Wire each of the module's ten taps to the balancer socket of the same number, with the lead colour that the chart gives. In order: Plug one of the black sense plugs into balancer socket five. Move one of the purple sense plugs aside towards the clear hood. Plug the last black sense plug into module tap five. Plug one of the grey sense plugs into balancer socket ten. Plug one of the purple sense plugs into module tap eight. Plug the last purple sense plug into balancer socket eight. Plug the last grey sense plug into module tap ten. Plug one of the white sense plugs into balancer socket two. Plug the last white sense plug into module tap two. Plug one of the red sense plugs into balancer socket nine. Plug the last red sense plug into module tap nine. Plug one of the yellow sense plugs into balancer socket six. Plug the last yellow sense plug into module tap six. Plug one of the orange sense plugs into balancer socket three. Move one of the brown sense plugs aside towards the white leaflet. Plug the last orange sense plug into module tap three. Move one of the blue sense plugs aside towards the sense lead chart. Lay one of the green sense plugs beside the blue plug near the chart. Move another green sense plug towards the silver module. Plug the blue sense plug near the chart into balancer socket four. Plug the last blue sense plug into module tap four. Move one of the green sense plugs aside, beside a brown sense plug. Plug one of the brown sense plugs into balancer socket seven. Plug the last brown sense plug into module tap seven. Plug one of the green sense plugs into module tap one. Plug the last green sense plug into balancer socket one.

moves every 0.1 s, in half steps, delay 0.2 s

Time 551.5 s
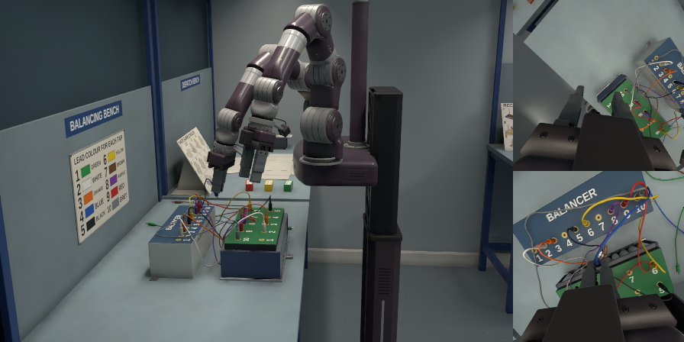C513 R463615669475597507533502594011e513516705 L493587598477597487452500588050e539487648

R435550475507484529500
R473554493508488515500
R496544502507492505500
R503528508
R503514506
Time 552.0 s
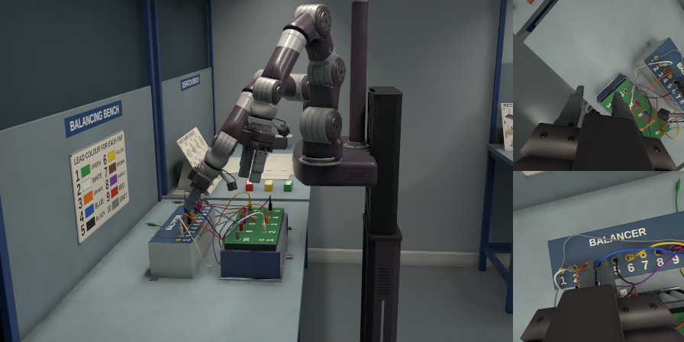C513 R443626657447585507513500599011e509535695 L492587598477597488452500588050e539487648

R501508506
hold
hold
hold
hold
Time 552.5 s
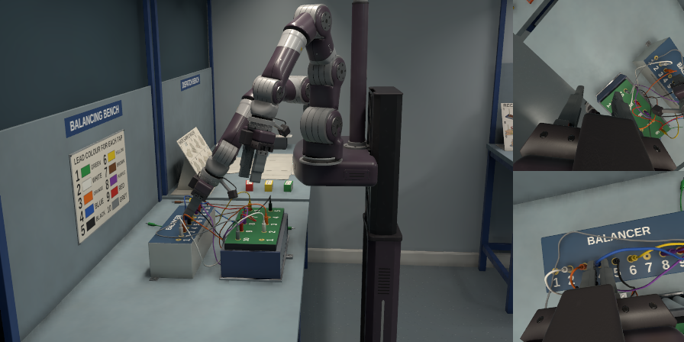C513 R443630657447584507512499599011e509538694 L493587598477597488452500588050e539487648

hold
hold
R502498504
hold
hold
hold
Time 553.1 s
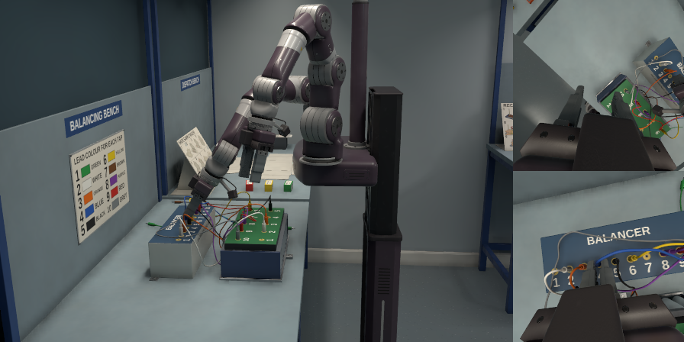C513 R443630657447584507512499599011e509538694 L493587598477597488452500588050e539487648

hold
R504502502
R508506499
R508510499498500502500
R504510502
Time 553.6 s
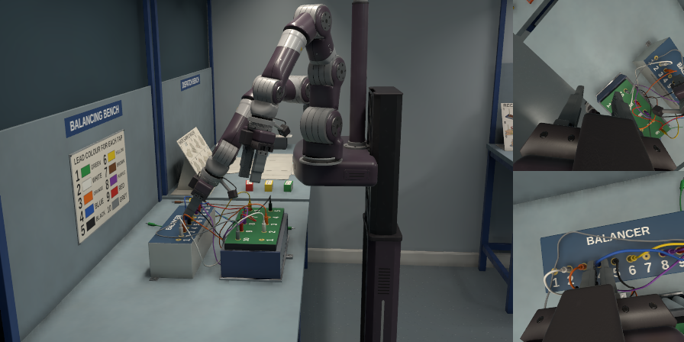C513 R443630657447585507512499599011e509538694 L493587598477597488452500588050e539487648

R500508502
R498506502
R498504504
R498502504
R500506502
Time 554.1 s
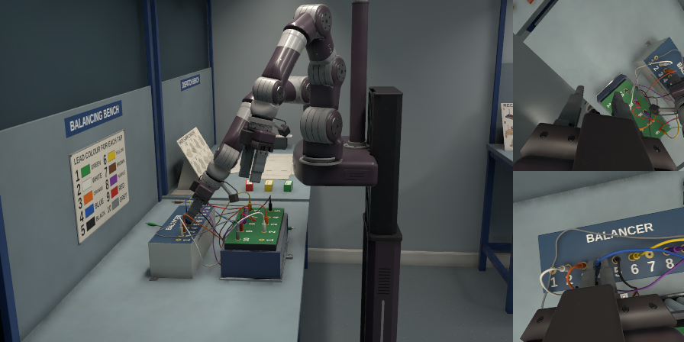C513 R444633657446584507512499599010e509540694 L493587598477597488452500588050e539487648

R502508502
hold
R502504504
R502504504500500500500
hold
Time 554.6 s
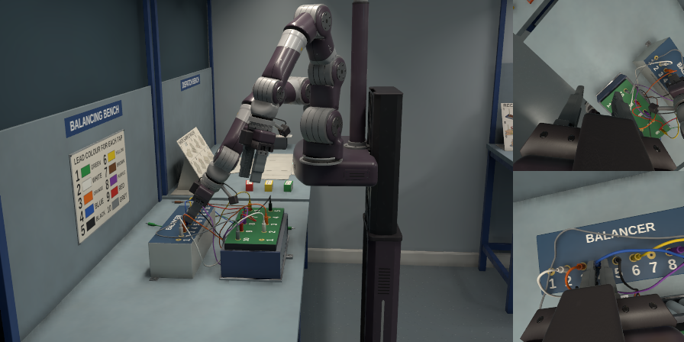C513 R443634657446584507512500599010e508541694 L493587598477597488452500588050e539487648

hold
R500506504
R500512504
R502516504
R502516504
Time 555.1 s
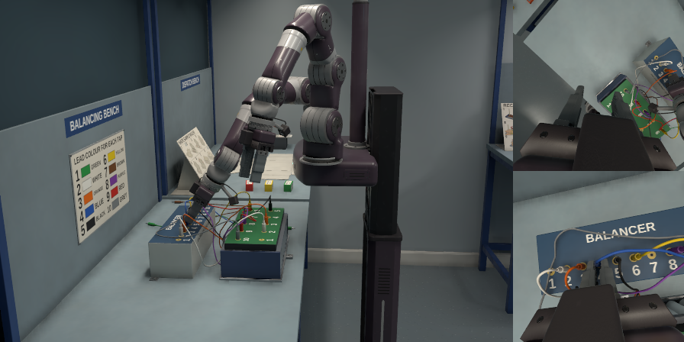C513 R443635657446584507512500599010e508541694 L493587598477597488452500588050e539487648

R502520504
R502524504
hold
R502516504
hold
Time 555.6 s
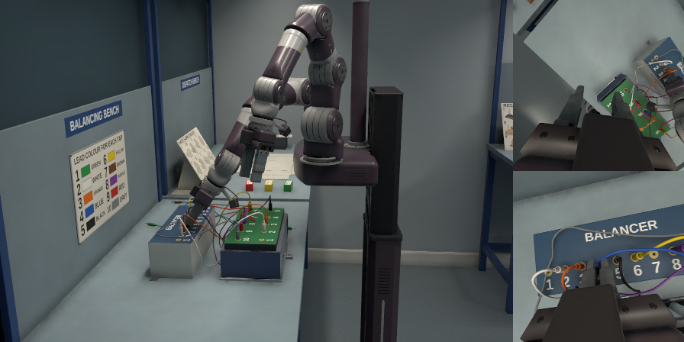C513 R443637657445583507512500599010e508544693 L493587598477597488452500588050e539487648

hold
R502506504
R502498502
R502494502
R502492502
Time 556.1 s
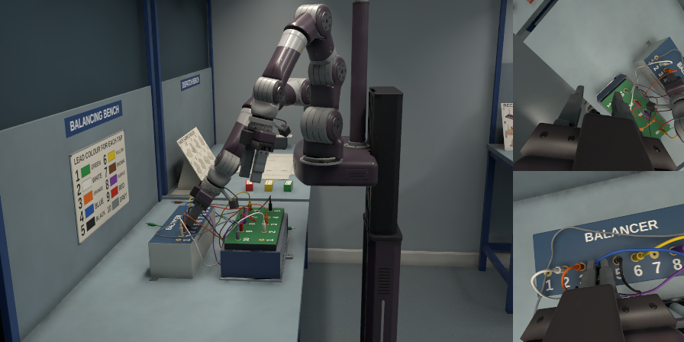C513 R443637657445583507512500599010e508544693 L493587598477597488452500588050e539487648

R502490502
hold
hold
R504496502
R504502502500500502510
R502504502500500502509
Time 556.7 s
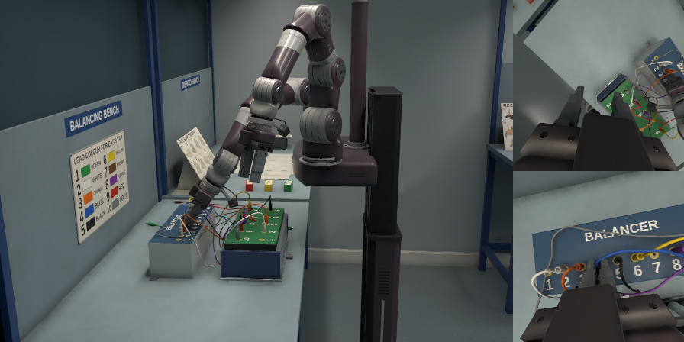C513 R443637657447584507512500599010e508543694 L492587598477597488452500588050e539487648

hold
R502500502
R504498502
R506490501
R512476501
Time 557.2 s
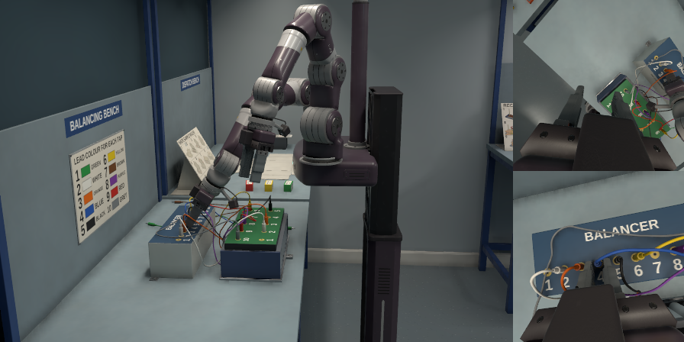C513 R443637657446584507512500599019e508544693 L493587598477597488452500588050e539487648

R528444499
R544414497
R554386496500502496500
R557376502499504492500
R562390532498510484500
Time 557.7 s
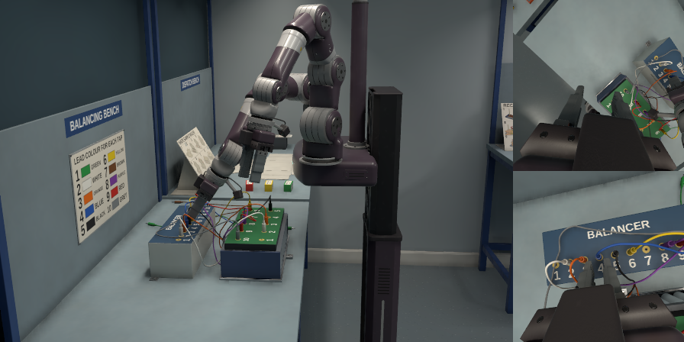C513 R447630656446584506512500599019e512534694 L492587598477597488452500588050e539487648

R568420567497514474500
R575462601496518464500
R581494620494522458500
R582512628491526455500
R582516628487528451509e494452573
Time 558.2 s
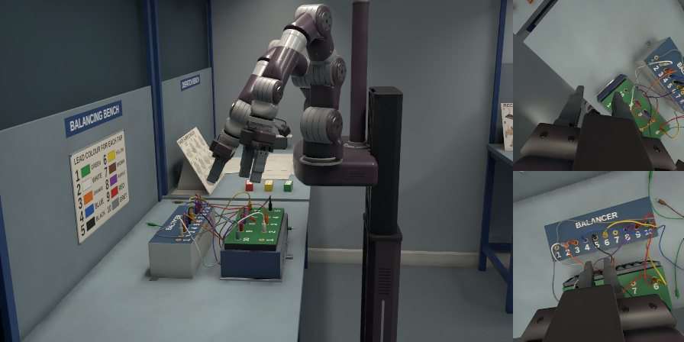C513 R464604667460591507520501598019e521509706 L493587598477597488452500588050e539487648

R582520624482528450500e484462572 Le495496494
R580524622481528450511
R575540619479528450500
R570554611477528452508
R565570604475528454500
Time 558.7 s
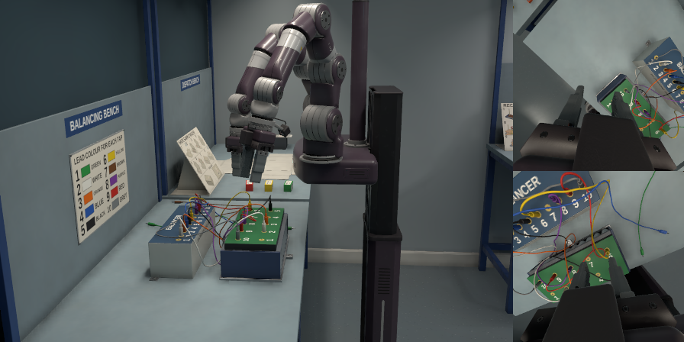C513 R483608696496600501540501592036e520498725 L493588598477597488452500588050e538486647

R561578596473526459506
R556584593474524463500
R554586591474524467500
R556588591475522471500
R556588591477518474500
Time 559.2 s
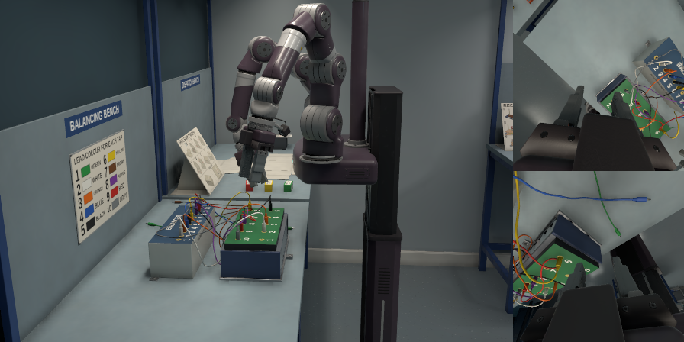C513 R500627726535589472562500578050e502510745 L493587598477597488452500588050e538486647

R551588583480514480500
R544584570486512485500
R529568547493506491500
R515548525
R505526508
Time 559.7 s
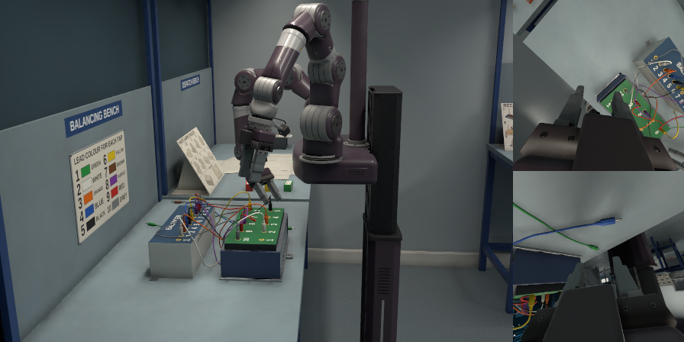C513 R513650747546572448575500567050e491540776 L493587598477597488452500588050e538486647

R502508502502500502500
R502500500
hold
R502498502502498500500
R502496502500488500500
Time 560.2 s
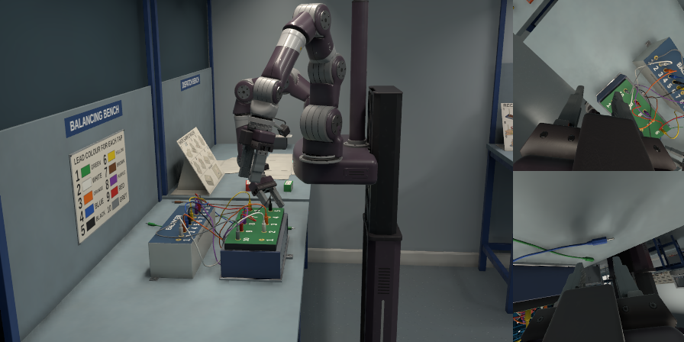C513 R515657750547570447575500566050e491547780 L493587598477597488452500588050e538486647

R502494502500474500500
R504490502500452500500
R506488503500430500500
R507488505502412502500
R505488508502404502500
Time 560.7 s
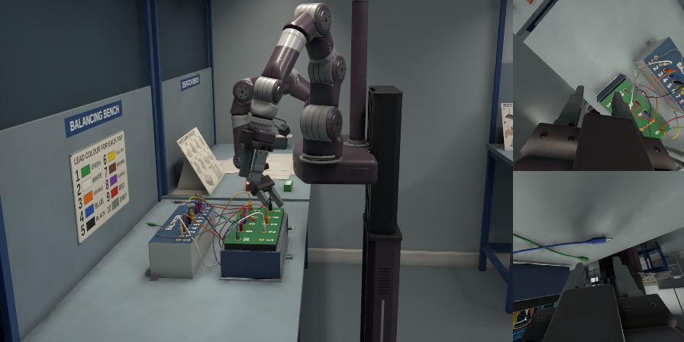C513 R515656751556571456562500579050e488546774 L493587598477597487452500588050e538486647

R503486510500400502500
R501488510500400500500
R501494508500400500500
R501500508502400498500
R499506506500406498500
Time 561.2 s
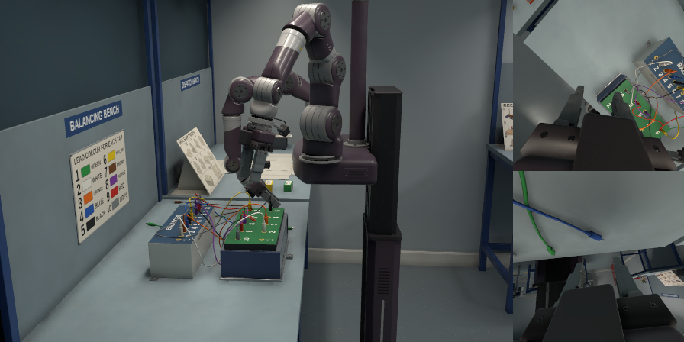C513 R516653752569572507491500600050e485543746 L492587598477597487452500588050e538486647

R497510506500418500500
R498516504498446500500e520514440 Le500502500
R500522502498474500500
R500516504500492500500
hold
